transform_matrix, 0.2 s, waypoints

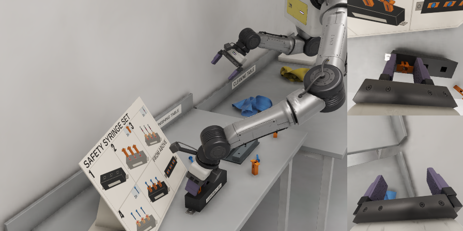R 314 -238 151, 67 0 -74, 58 -62 52, 94. L 541 494 67, 29 -24 -93, -61 -79 1, 42. Base. Camera 682 1614 837, -7 -90 -43, -99 10 -5
right matrix: 0.460 0.585 0.668 0.314 0.783 -0.622 0.004 -0.238 0.418 0.521 -0.744 0.151; gripper: 0.094
left matrix: 0.733 -0.615 0.292 0.541 -0.565 -0.789 -0.243 0.494 0.380 0.012 -0.925 0.067; gripper: 0.042
base: 0.000 0.000 0.000

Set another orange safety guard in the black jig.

left matrix: 0.733 -0.615 0.293 0.541 -0.565 -0.789 -0.242 0.494 0.380 0.012 -0.925 0.067; gripper: 0.049
